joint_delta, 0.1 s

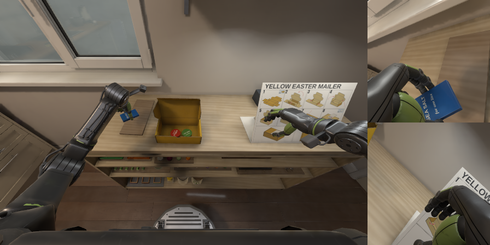R joints 118 104 -121 129 65 -36 21, 420 -363 1018, 33 9 -94, 91 23 34, 50, tips 15 15 125, 21 80 125, 4 79 125, -13 80 121, -28 82 109. L joints 45 32 -32 97 15 -102 60, 566 291 948, 1 1 -100, -80 -60 -1, 50, tips 15 -12 125, 24 -77 126, 6 -77 125, -9 -41 58, -21 -40 52. Torso joints 442. Base. Head 0 49. Camera 100 -1 1408, 66 0 -75, 0 -100 0

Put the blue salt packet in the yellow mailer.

R500501501501501499499499t500500500m500500500r501499501l500500500 L480520493589524479503485t501488499i500506499m500506499r499499499l500500500 B500500500
